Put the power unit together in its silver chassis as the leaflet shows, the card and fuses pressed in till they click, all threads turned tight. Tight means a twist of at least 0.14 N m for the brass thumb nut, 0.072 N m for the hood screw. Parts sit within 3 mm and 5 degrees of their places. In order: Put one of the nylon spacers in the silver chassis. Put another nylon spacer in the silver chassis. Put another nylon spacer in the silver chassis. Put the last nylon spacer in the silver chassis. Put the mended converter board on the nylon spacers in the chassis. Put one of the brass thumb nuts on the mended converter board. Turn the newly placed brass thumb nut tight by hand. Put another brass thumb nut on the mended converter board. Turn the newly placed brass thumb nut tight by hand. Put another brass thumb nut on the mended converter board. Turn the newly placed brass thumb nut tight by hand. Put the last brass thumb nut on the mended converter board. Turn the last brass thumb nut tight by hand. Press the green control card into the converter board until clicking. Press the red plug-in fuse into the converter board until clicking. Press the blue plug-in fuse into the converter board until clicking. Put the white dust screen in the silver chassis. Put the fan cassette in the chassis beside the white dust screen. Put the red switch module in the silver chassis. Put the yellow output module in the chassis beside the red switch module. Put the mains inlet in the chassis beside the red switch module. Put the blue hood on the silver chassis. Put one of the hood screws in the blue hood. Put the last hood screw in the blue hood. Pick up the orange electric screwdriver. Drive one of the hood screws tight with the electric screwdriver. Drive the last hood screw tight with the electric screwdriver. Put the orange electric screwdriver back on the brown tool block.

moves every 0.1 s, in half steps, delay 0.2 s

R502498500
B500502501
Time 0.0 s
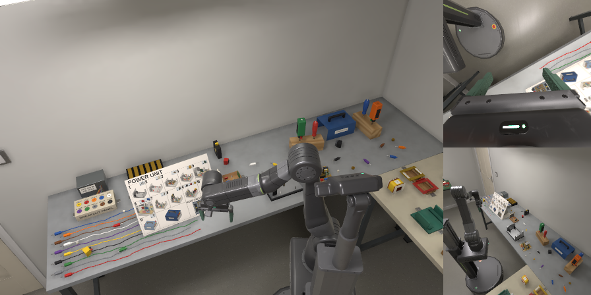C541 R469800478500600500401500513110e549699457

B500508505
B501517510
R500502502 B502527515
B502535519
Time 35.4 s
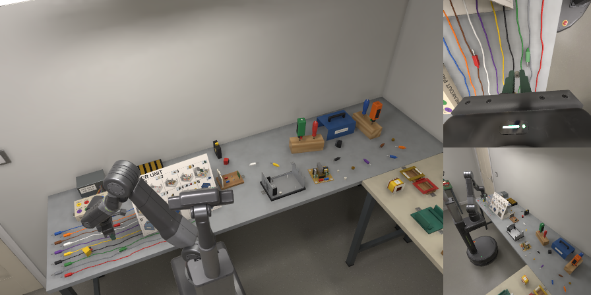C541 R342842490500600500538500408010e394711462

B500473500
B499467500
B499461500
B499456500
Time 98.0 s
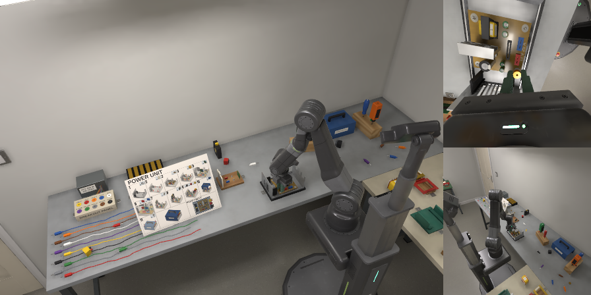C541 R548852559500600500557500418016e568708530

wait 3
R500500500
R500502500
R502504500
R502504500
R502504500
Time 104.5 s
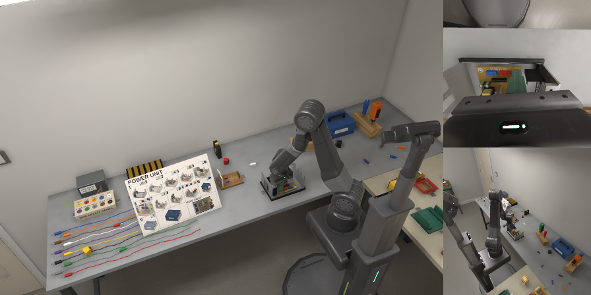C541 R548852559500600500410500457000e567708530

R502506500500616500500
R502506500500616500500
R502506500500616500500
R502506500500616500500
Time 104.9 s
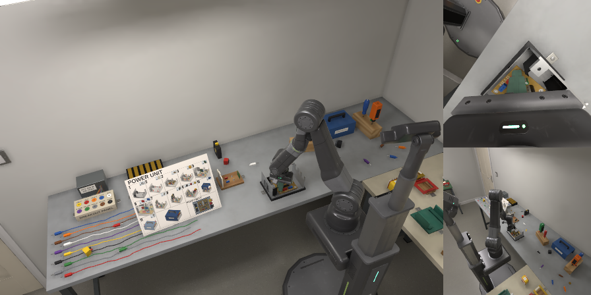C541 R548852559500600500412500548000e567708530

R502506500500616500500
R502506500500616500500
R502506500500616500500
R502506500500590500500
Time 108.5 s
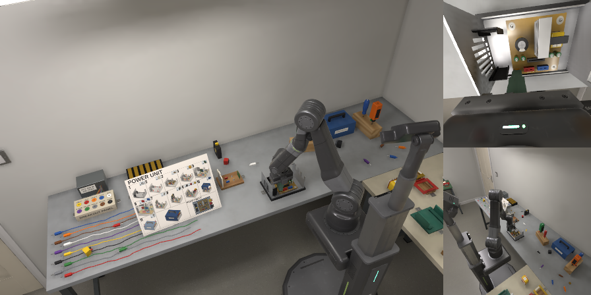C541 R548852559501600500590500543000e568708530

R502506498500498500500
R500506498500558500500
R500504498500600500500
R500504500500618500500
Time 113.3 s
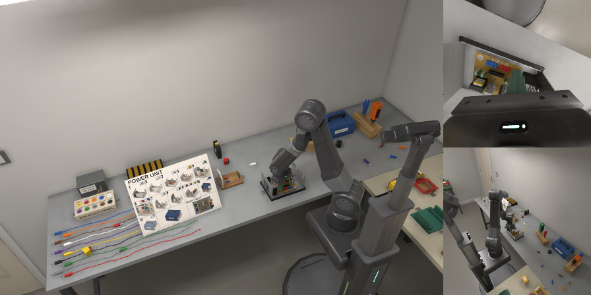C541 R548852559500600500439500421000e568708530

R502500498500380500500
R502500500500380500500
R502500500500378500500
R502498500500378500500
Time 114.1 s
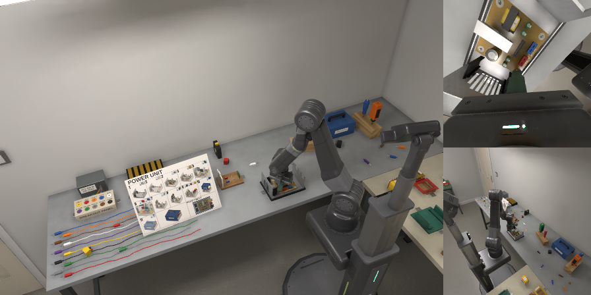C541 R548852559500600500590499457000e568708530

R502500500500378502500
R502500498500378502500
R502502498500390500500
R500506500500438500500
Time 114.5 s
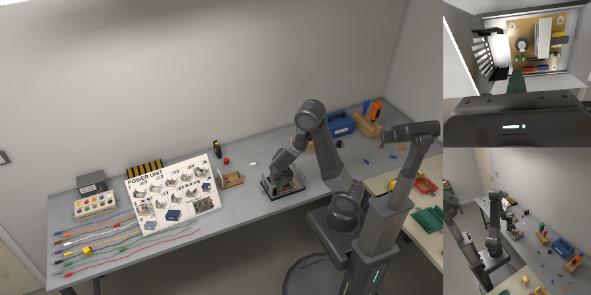C541 R548852559500600500590500543000e568708530

R500508500500498500500
R502504500500558500500
R502504500500600500500
R502504500500620500500
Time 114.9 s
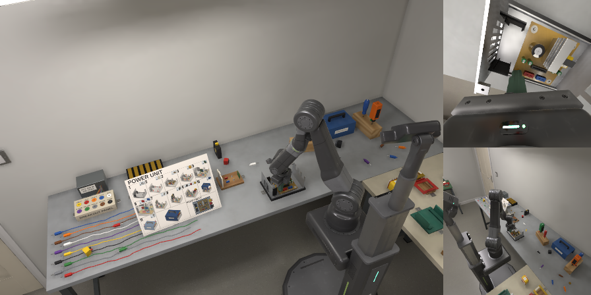C541 R548853559500600500574500567000e567708530

R502504500500624500500
R502506500500624500500
R502506500500624500500
R502504500500624500500
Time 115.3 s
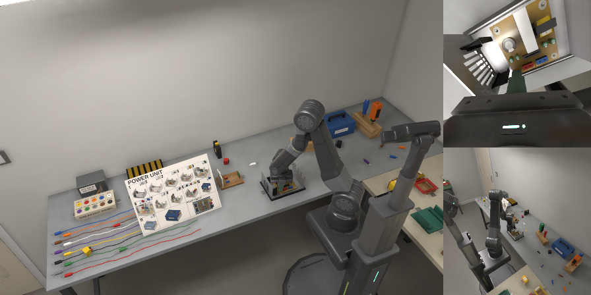C541 R548853559500600500599500489000e567708530

R502504500500622500500
R502506500500622500500
R502506500500624500500
R502504500500624500500
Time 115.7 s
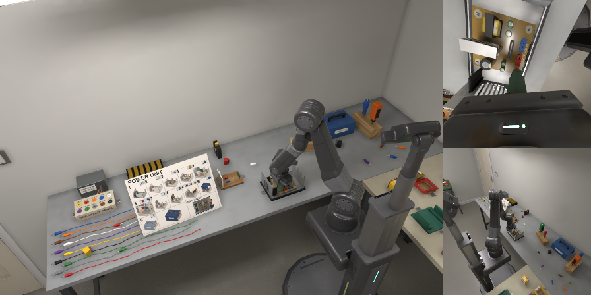C541 R548853559500600500555500416000e567708530

R502504500500624500500
R502506500500624500500
R502506500500624500500
R502504500500624500500
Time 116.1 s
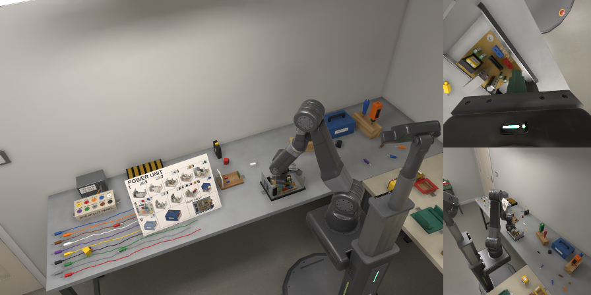C541 R548853559500600500480500402000e567708530

R502504500500624500500
R502506500500622500500
R502506500500622500500
R502504500500624500500
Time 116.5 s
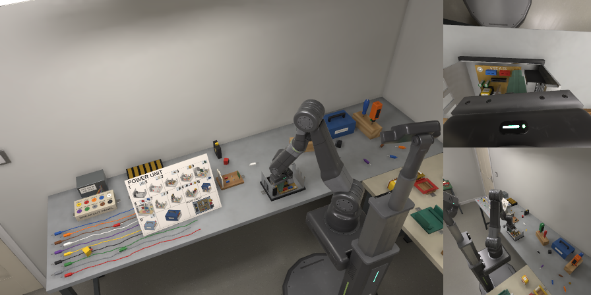C541 R548853559500600500407500464000e567708530

R502504500500624500500
R502506500500624500500
R502506500500624500500
R502504500500624500500
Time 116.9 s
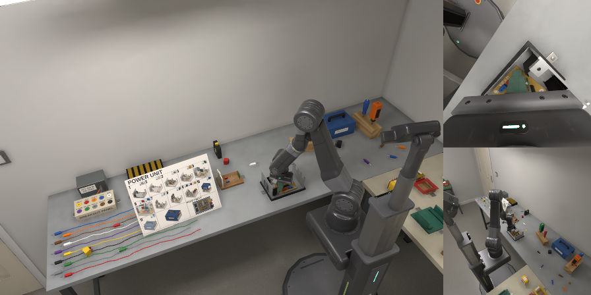C541 R548853559500600500408500540000e567708530

R502504500500624500500
R502506500500624500500
R502506500500616500500
R502506500500574500500
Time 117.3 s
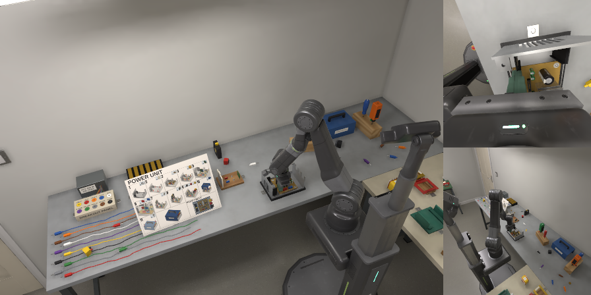C541 R548853559500600500484500599000e567708530

hold
R502504500500506500500
hold
hold
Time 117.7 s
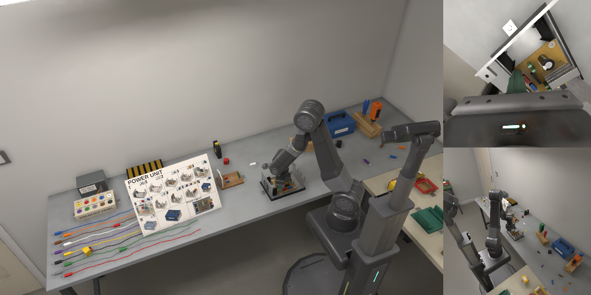C541 R548853559500600500527500596000e567708530

R502500500500492500500
R502494500500476500500
R502494500500438500500
R500496500500402500500
R500498500500384500500
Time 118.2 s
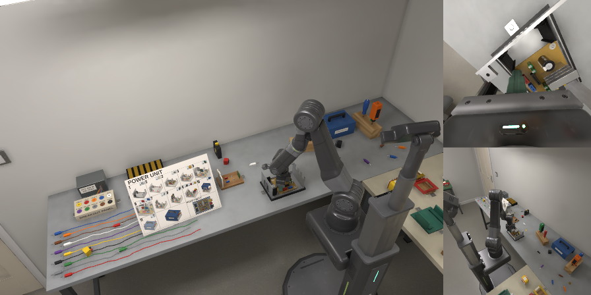C541 R548852559500600500519500598000e567708530

R502500500500380500500
R502500498500380500500
R502500498500378500500
R502498500500378500500
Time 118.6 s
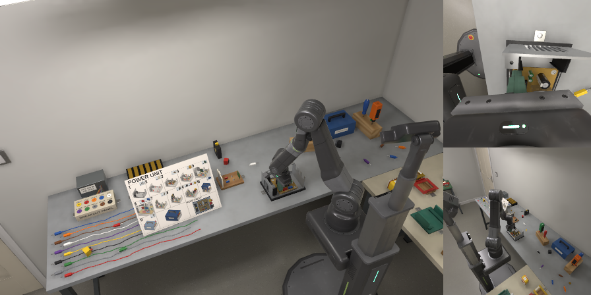C541 R547852559500600500444500583000e568708530

R502498500500380500500
R502500500500380500500
R502500500498378500500
R502500500498378500500
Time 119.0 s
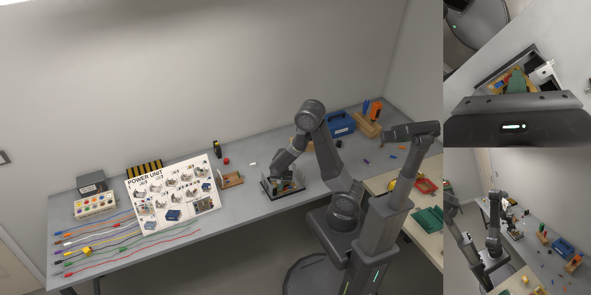C541 R548852559500600500400500508000e568708530

R502500500500380500500
R502500498500380500500
R502498498500380500500
R500498500500380500500
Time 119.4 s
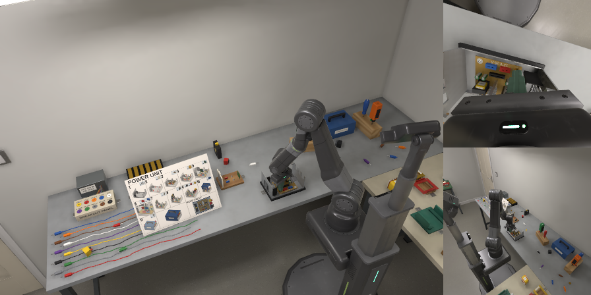C541 R548852559500600500431500428000e568708530

R502500500500378500500
R502500500500378500500
R502498500500380500500
R502498498500380500500
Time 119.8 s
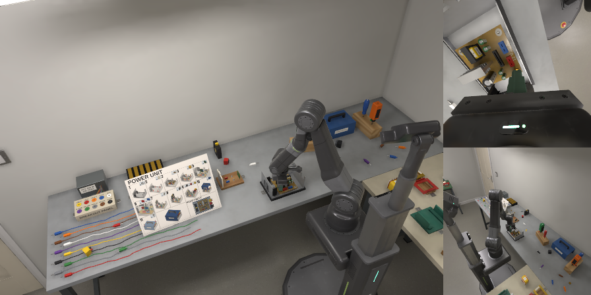C541 R548852559500600500512500401000e567708530

R502500498500380500500
R502500500500378500500
R500500500500378500500
R500498500500380502500
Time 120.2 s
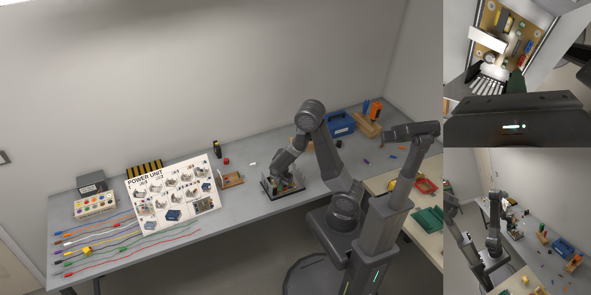C541 R548852559501600500578500438000e568708530

R502500500500380502500
R504500500500380500500
R502504500500388500500
R500506500500438500500
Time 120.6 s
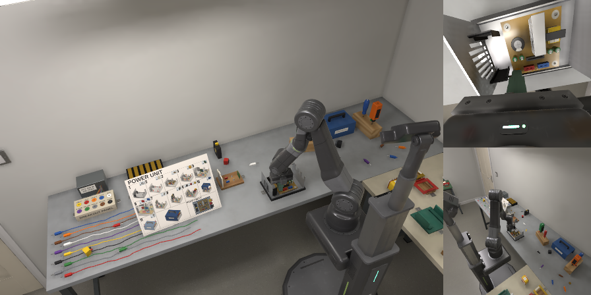C541 R547852559500600500595500532000e568708530

R500506500500498500500
R500504498500558500500
R500504498500600500500
R500504500500620500500
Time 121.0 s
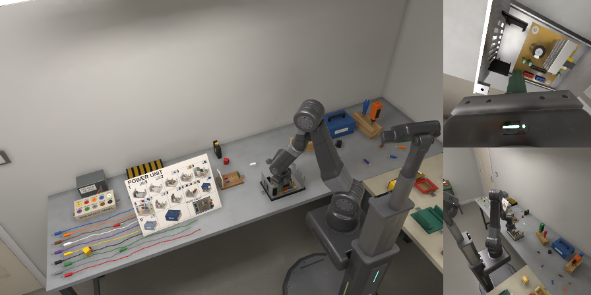C541 R548853559500600500568500573000e567708530

R500504500500624500500
R500504500500624500500
R500504500500622500500
R500504500500622500500
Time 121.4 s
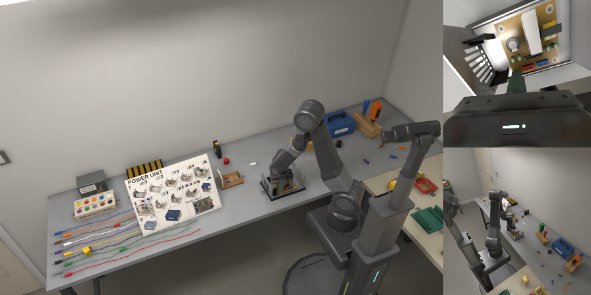C541 R548853559500600500600500500000e567708530

R500504500500624500500
R500504500500624500500
R500504500500624500500
R500504502500624500500
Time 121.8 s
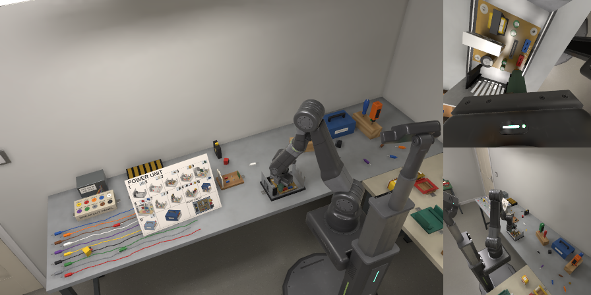C541 R548853559500600500564500423000e567708530

R500504502500624500500
R500504502500624500500
R500504502500624500500
R502504502500622500500
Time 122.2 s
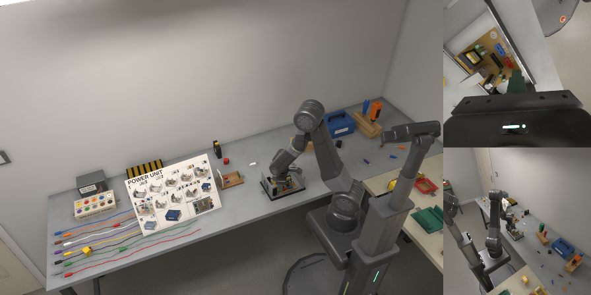C541 R548853559500600500480500402000e567708530

R502504502500622500500
R502504502500624500500
R502504502500624500500
R502504502500624500500
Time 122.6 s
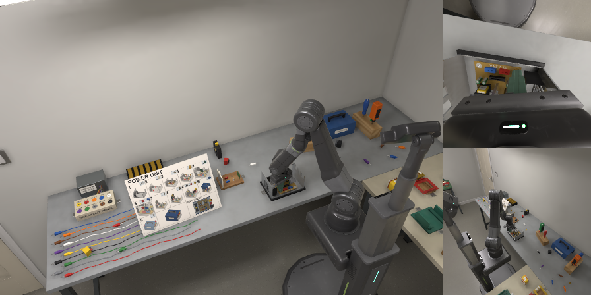C541 R547853559500600500412500453000e567708530

R502504500500624500500
R502504500500624500500
R502504500500622500500
R502504500500622500500
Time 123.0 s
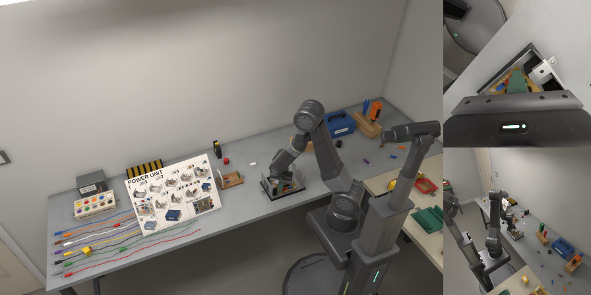C541 R547853559500600500404500529000e567708530

R502504500500624500500
R502504500500624500500
R502504500500616500500
R502504500500574500500
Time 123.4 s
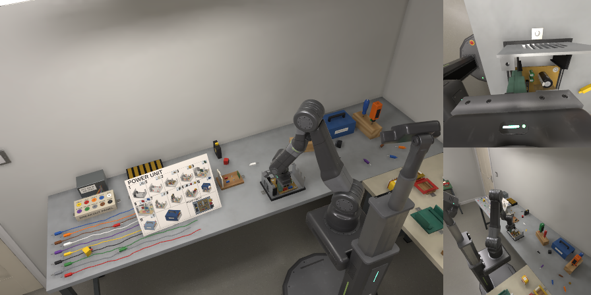C541 R547853559500600500473500596000e567708530

R502504500500530500500
hold
hold
R502500498500492500500
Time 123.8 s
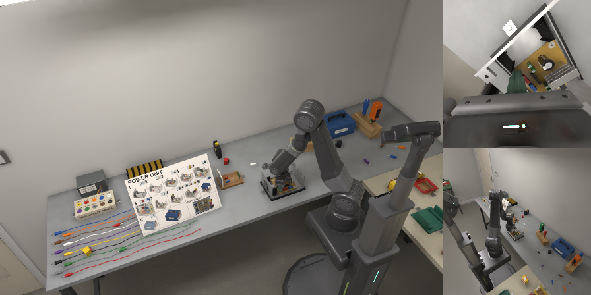C541 R548853559500600500527500596000e567709530

R502494498500476500500
R502494500500438500500
R502496500500402500500
R502498500500384500500
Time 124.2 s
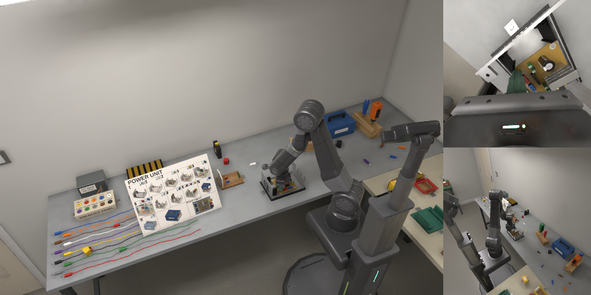C541 R548853559500600500519500598000e567708530

R500498498500378500500
R502500500500378500500
R502500500500380500500
R502500500500380500500
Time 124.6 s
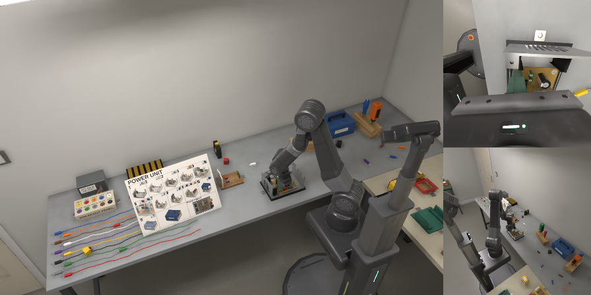C541 R547852559500600500444500583000e568708530

R500500498500378500500
R502500498500378500500
R502498500500380500500
R502498500500380500500
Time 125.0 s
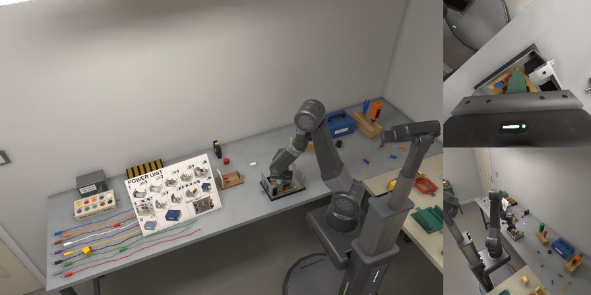C541 R547852559500600500400500508000e567708530

R502500500500380500500
R502500500500380500500
R502500500500378500500
R500498500500378500500
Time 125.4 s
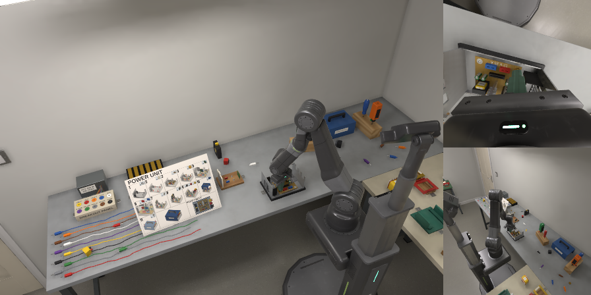C541 R548852559500600500431500428000e568708530

R502498500500380500500
R502498498500380500500
R502500498500378500500
R502500500500378500500
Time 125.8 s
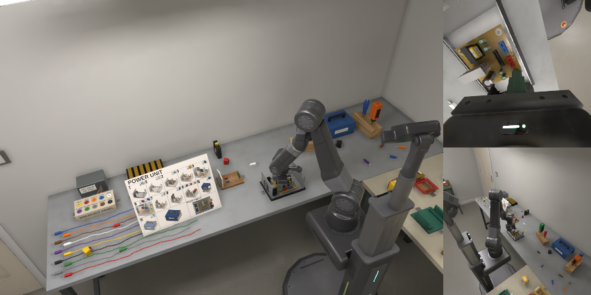C541 R547852559500600500501500400000e568708530

R502500500500380500500
R502500500500380500500
R500500500500380500500
R500498500500378500500
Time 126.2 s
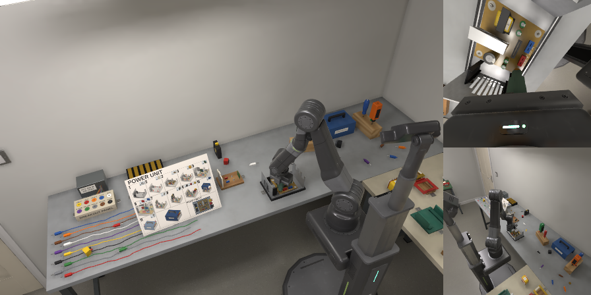C541 R548852559500600500585500447000e568708530

R502498498500378500500
R502500498500380502500
R502504500500390502500
R502506500500438500500
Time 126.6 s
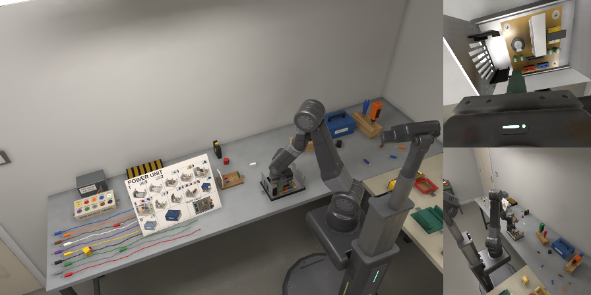C541 R547852559501600500594499533000e567708530

R502506500500498500500
R502504500500558500500
R502504500500600500500
R500504500500620500500
